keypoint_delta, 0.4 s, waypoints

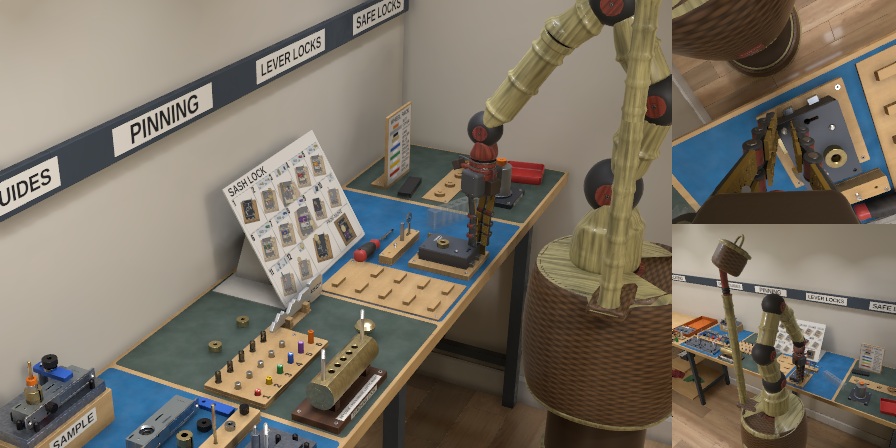R 340 1071 2175, -1 100 0, -78 -1 -63, 17. Base. Camera 1137, 0 43 90, 100 0 0

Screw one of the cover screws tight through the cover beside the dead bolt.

R500501499488500489515501510 B500500500
